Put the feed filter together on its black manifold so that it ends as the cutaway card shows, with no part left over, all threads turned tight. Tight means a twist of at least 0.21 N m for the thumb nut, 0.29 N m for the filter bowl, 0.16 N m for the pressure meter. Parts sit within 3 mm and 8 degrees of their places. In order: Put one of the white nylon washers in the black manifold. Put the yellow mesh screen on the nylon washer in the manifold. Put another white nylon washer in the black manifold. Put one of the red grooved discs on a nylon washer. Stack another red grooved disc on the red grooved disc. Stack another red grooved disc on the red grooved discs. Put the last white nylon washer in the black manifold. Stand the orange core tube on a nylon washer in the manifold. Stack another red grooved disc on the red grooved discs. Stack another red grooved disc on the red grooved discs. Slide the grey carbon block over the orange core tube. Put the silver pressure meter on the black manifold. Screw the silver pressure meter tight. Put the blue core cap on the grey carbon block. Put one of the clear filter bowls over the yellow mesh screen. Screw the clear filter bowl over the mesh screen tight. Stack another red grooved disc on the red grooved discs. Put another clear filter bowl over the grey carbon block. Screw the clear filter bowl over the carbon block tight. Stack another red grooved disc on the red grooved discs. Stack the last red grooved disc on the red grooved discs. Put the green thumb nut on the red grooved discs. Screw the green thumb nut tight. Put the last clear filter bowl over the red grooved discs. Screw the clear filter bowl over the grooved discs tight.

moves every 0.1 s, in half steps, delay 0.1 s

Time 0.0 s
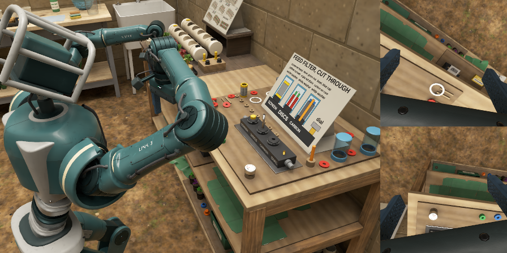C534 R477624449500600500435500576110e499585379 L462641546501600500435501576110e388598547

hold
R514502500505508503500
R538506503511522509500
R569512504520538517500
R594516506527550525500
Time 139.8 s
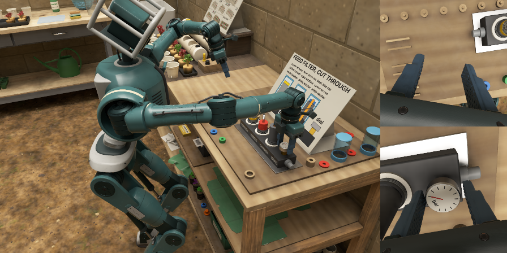C534 R580685487499600499557499418051e516621450 L534651585534594499497500400051e475616647

R500500500498380499500
R503500499500380500500
R502500501500380500500
R502500501500380500500e497498493
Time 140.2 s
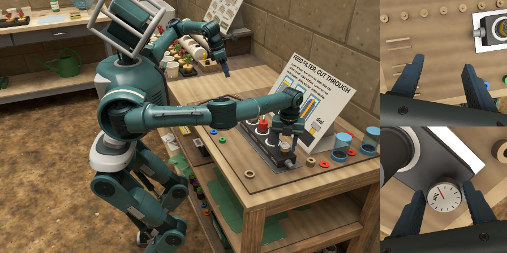C534 R580685487501600498600499502051e516622448 L534651585534594499497500400051e475616647

R500500500500380500500
R500498500500380500500
R500500500500380500500
R500500500500380500500
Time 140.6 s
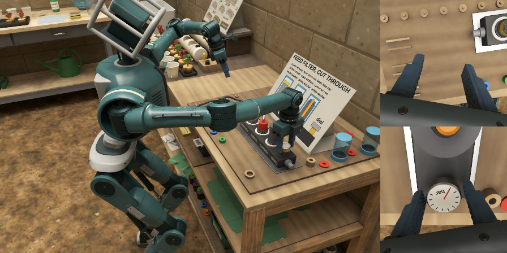C534 R580685488503600499571499570051e516623447 L534651585534594499497500400051e475616647

R500500500500380500500
R499500502498378499500
R500500500498388499500
R500500500500428500500
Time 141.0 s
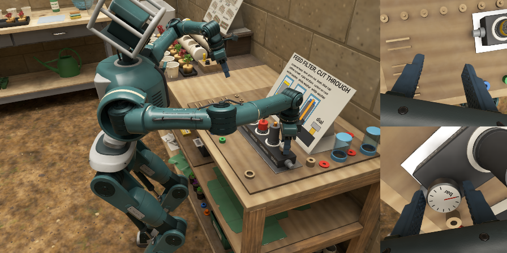C534 R580685488503600501492499600050e516625446 L534651585534594499497500400051e475616647

hold
R500500500500496500500
hold
R502500501500500500484
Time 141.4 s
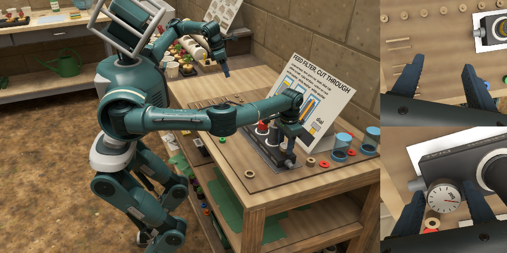C534 R580685487502600502471499596050e516625445 L534651585534594499497500400051e475616647

hold
hold
hold
hold
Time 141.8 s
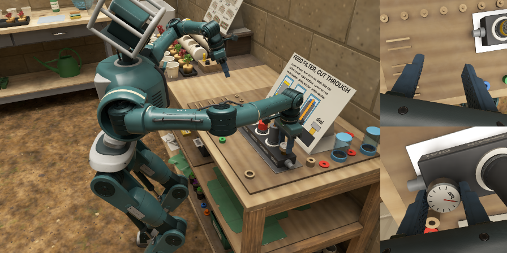C534 R580685488502600502471499596041e516625446 L534651585534594499497500400051e475616647

R500500500500500500493
R500500500500500500504
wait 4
R500500500500550500500
R500500500500598500500
R498502499500620500500e499488502
R498502499502620501500
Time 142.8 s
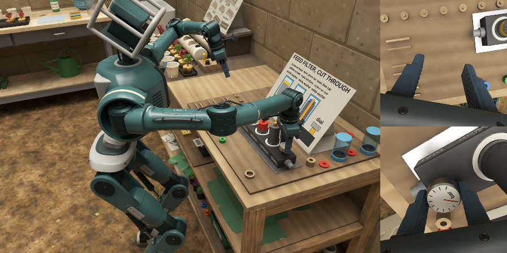C534 R580685488503600500525499597041e516624446 L534651585534594499497500400051e475616647

R498502499502620501500
R498502499502620501500
R498502499502622501500
R498502499502622501500
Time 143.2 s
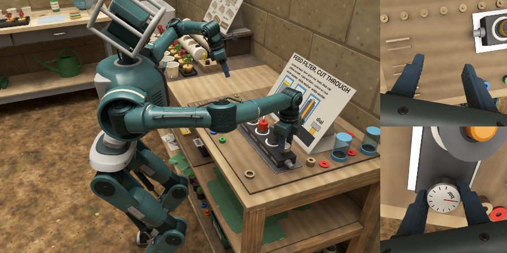C534 R580685488502600498590499543041e516623448 L534652585534594499497500400051e475616647

R498502499502620501500e500492507
R498502499502622501500
R498502499500620500500
R498502499500622500500
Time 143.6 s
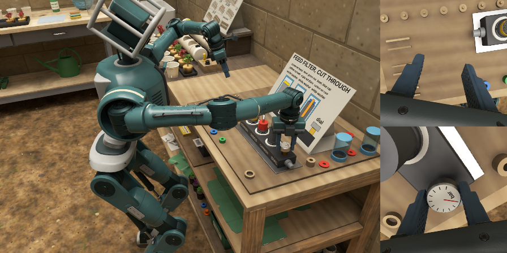C534 R580685488501600498595499469041e516621449 L534652585534594499497500400051e475616647

R498502499502622501500
R498502499502622501500
R498502499502622501500e500490504
R498502499502622501500
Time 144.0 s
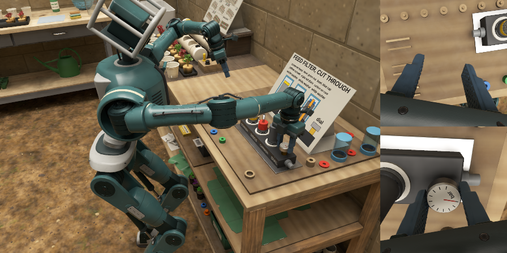C534 R580685488499600498537499407041e516620450 L534651585534594499497500400051e475616647

R498502499502622501500
R498502499502620501500
R498502499502622501500
R498502499502622501500
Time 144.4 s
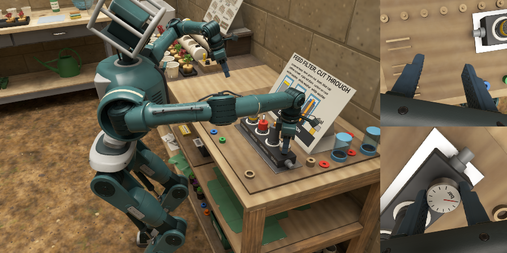C534 R580685488499600500453500412041e516619451 L534651585534594499497500400051e475616647

R498502499502622501500
R498502499502620501500
R498502499502620501500
R498502499502620501500e496482500
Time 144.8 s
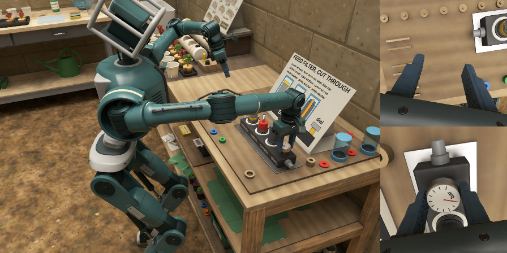C534 R580685488500600502402500481041e516617450 L534651585534594499497500400051e475616647

R498502499502620501500
R498502499499612502500
R498502499499572502500
hold
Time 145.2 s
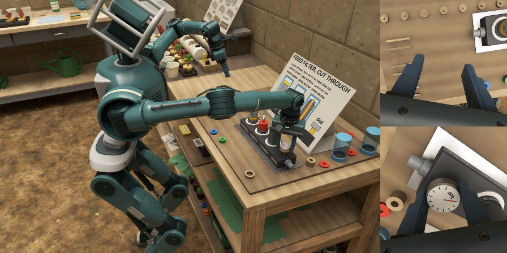C534 R580685488502600502418500558041e515614451 L534651585534594499497500400051e475616647

hold
R497502498502500501500
hold
hold
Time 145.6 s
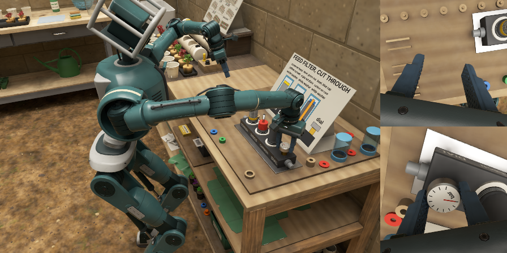C534 R580685488502600502422500562041e515614451 L534652585534594499497500400051e475616647

R500500500500500500500
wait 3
R500500500500500500510
hold
hold
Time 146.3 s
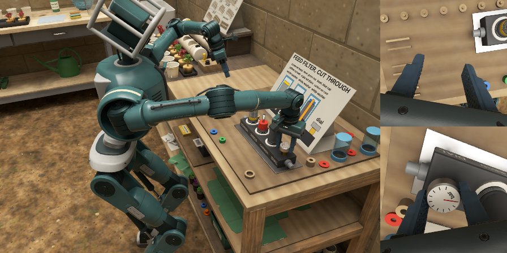C534 R580685488502600502422500563049e515614451 L534651585534594499497500400051e475616647

hold
R500500500500496500500
R498500499499464502500
R497502498499422502500
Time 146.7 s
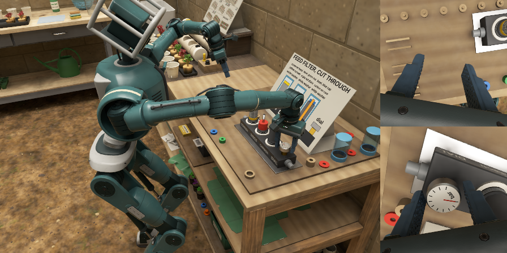C534 R580685488501600502416500555051e515614451 L534651585534594499497500400051e475616647

R498502499500396500500
R500500500500388500500
R500500500500390500500
R499502502500390500500
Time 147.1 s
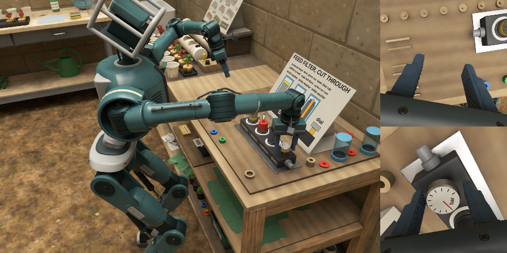C534 R580686488499600502402499481051e516617450 L534651585534594499497500400051e475616647

R500500500501390498500
R500500500501390498500
R500500500498388499500
R500500500498390499500
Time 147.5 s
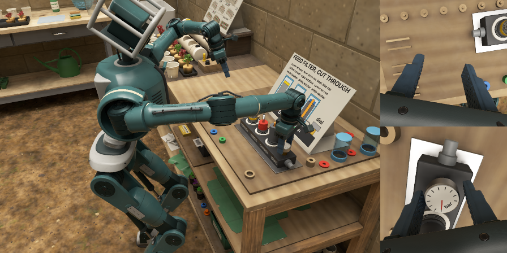C534 R580686488498600500454499411051e516620450 L534651585534594499497500400051e475616647

R500498500500390500500
R501500498500390500500
R501500498500388500500
R500500500500388500500e498498499
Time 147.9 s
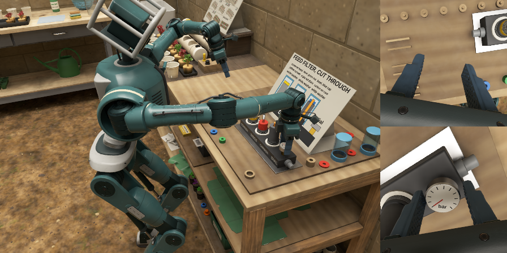C534 R580686487498600499522499402051e516621450 L534651585534594499497500400051e475616647

R500500500500390500500
R502500501501394498500
R500500500500428500500
R501500498500468500500
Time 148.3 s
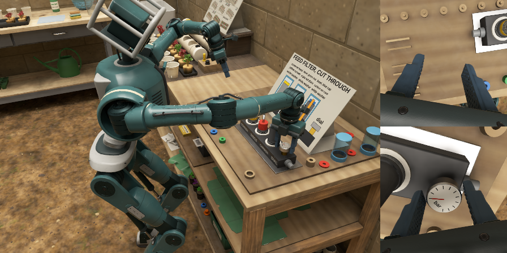C534 R580686487500600498580499440051e516621449 L534651585534594499497500400051e475616647

hold
hold
R500500500500500500483
hold
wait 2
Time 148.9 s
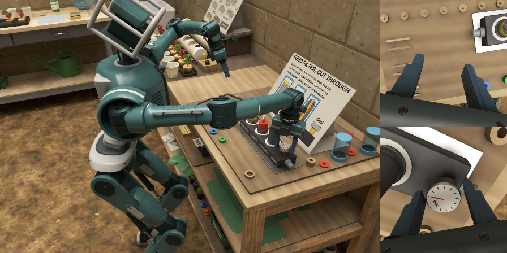C534 R580686487500600498582499443051e516621449 L534651585534594499497500400051e475616647

hold
hold
hold
hold
R500500500500546500504
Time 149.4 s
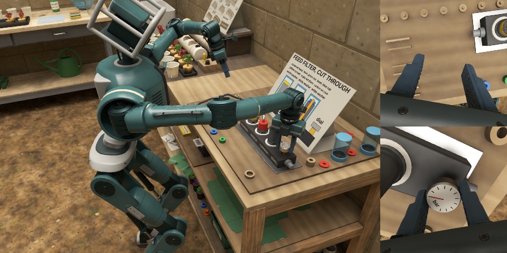C534 R580686487500600498580499440041e516621449 L534651585534594499497500400051e475616647

R500500500500590500500
R500500500500610500500
R500500500500610500500
R500500500500612500500
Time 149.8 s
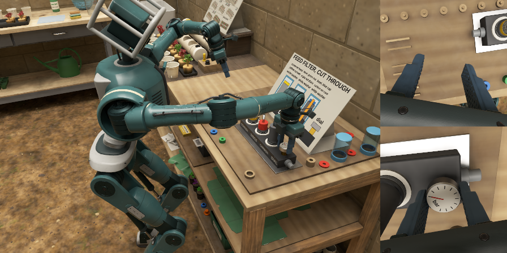C534 R580686488499600499514499401041e516621450 L534651585534594499497500400051e475616647

R500500500500612500500
R500500500500612500500e498486503
R500500500500612500500
R498500499502612501500
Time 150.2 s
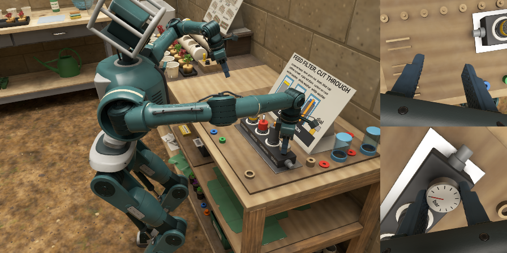C534 R580686488499600501438500421041e516619451 L534652585534594499497500400051e475616647

R499500497502612501500
R499500497500612500500
R499500497500612500500
R499500497500610500500
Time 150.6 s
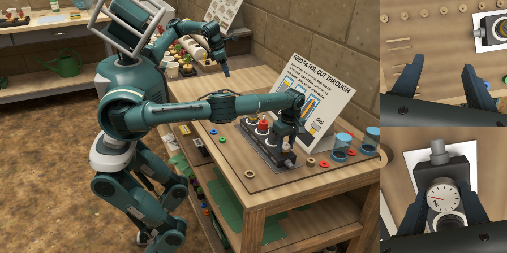C534 R580686488500600502402500480041e516617450 L534652585534594499497500400051e475616647

R498502496499610502500
R498502496501612503500
R498502496501604503500
R497502498499566502500
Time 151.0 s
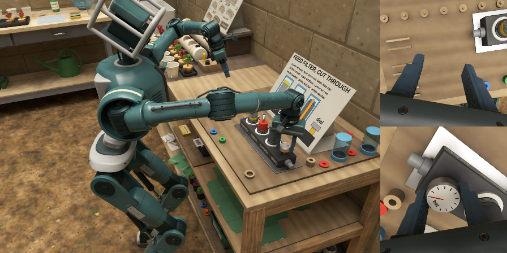C534 R580686488502600502417500556041e515615451 L534651585534594499497500400051e475616647

hold
hold
hold
R500500500500500500500
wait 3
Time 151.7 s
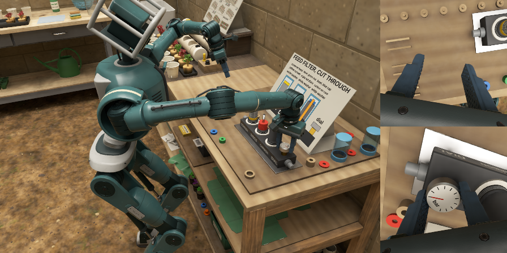C534 R580686488502600502424500565041e515615451 L534651585534594499497500400051e475616647

R500500500500500500510
hold
hold
hold
R498500499500482500500
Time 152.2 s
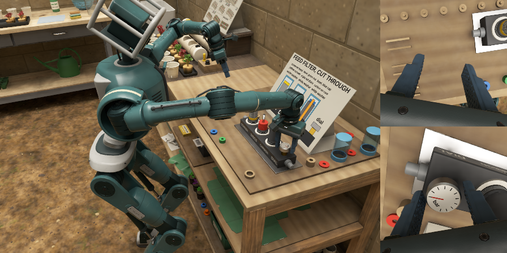C534 R580686488502600502424500565051e515615451 L534651585534594499497500400051e475616647

R497500498499440502500
R497502498499404502500
R498500499500390500500
R498500499500386500500
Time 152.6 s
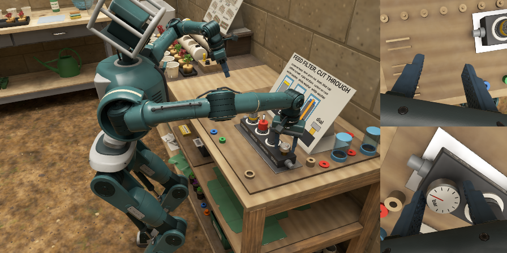C534 R580686488500600502403500523051e516617450 L534651585534594499497500400051e475616647

R500500500500386500500
R500500500500386500500
R500500500500388500500
R500500500499388497500
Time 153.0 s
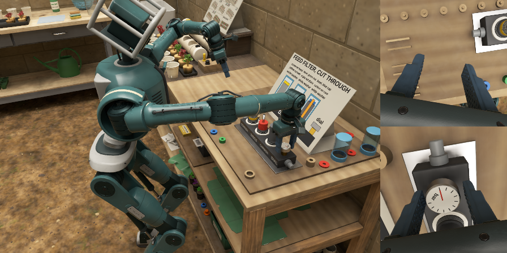C534 R580686488498600501417499444051e516620450 L534651585534594499497500400051e475616647

R500500500501388498500
R500500500500388500500
R501500498498388499500
R500500500498388499500
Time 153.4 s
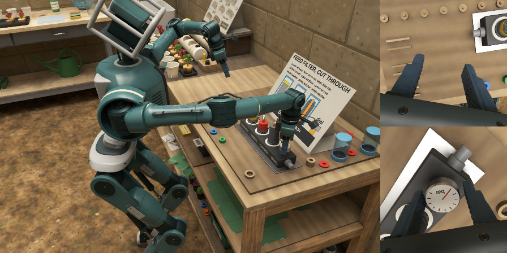C534 R580686488498600500483500401051e516621450 L534651585534594499497500400051e475616647

R500500500500386500500
R500500500500402500500e500498500
R500500500500446500500
R500500500500482500500
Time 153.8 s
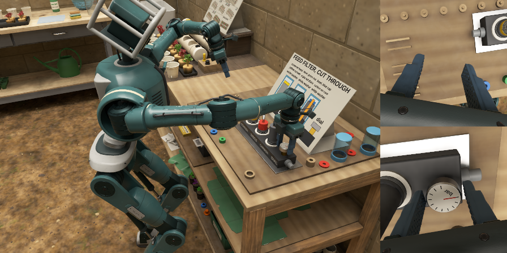C534 R580686488499600498555499416051e516621450 L534652585534594499497500400051e475616647

hold
hold
R500500500500502500483
hold
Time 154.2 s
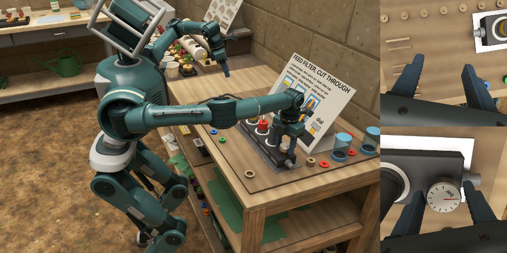C534 R580686487499600498556499417049e516621450 L534651585534594499497500400051e475616647

R500500500500500500500
hold
hold
hold
R500500500500548500500
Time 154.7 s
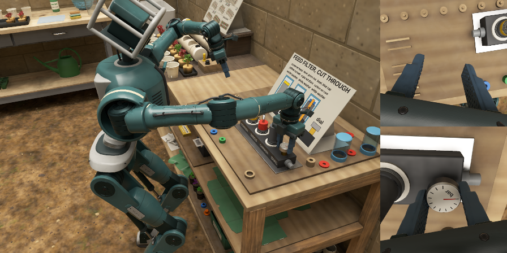C534 R580686487499600498555499417040e516621450 L534651585534594499497500400051e475616647

R500500500500598500500
R500500500500620500500
R500500500500620500500
R500500500500622500500
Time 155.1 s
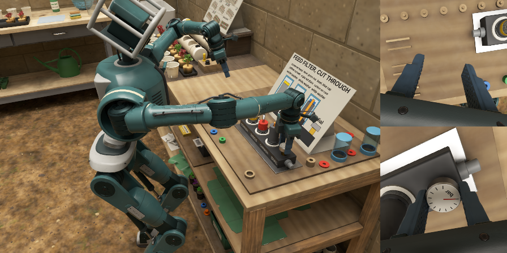C534 R580686488498600499481499402040e516621450 L534651585534594499497500400051e475616647

R500500500500620500500
R500500500502620501500
R499500497502618501500e498486499
R499500497500598500500
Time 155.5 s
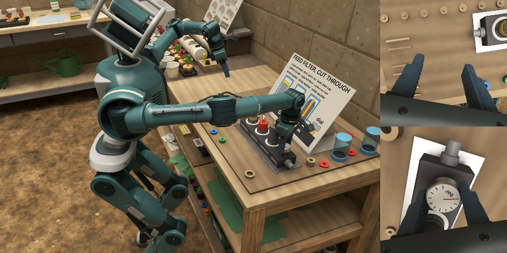C534 R580686488499600501419500441040e516619450 L534652585534594499497500400051e475616647

R499500497500578500500
R499500497500566500500
R499500497500562500500
R497500498499542502500
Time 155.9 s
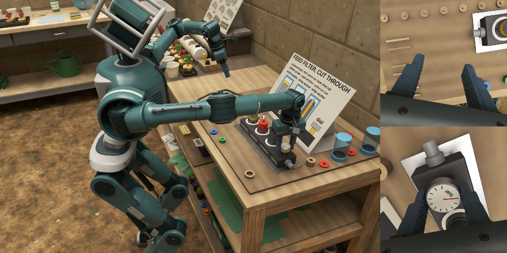C534 R580686488500600502400500491042e516617450 L534651585534594499497500400051e475616647

hold
hold
R498500499500502500504
hold
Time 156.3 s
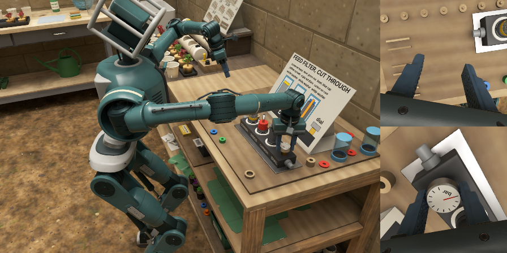C534 R580686488500600502400500504041e516617450 L534652585534594499497500400051e475616647

hold
R497500498499502502512
hold
hold
hold
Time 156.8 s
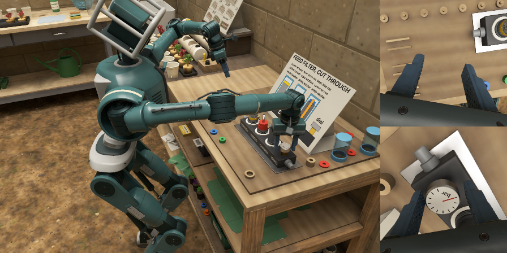C534 R580686488500600502400499505053e516617450 L534651585534594499497500400051e475616647

hold
hold
R502476501
R499450502
R492420509
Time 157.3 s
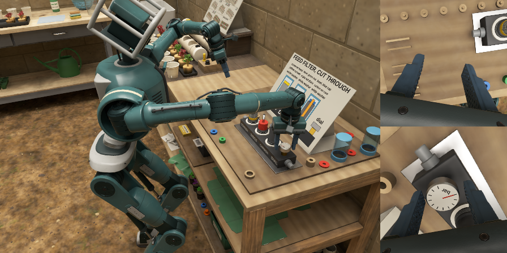C534 R580681488500600502400500505053e515615450 L534651585534594499497500400051e475616647

R480406520500496500500
R458410540500478500500
R435428556500460500500
R420454570500450500500
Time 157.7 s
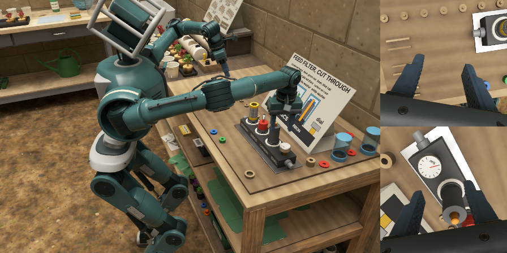C534 R569662497500600502401500486053e512604449 L534651585534594499497500400051e475616647

R412472577500448500500
R409490582500450500500
R408502584500450500500
R410516580502448501500
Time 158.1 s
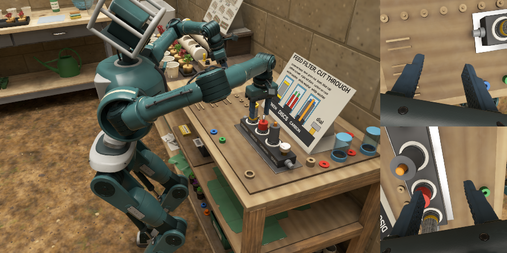C534 R550661514500600501413500450053e509598450 L534651585534594499497500400051e475616647

R411526579502448501500e502494530
R412538577500448500500
R414546575500448500500 L500500500
R417554573502448501500
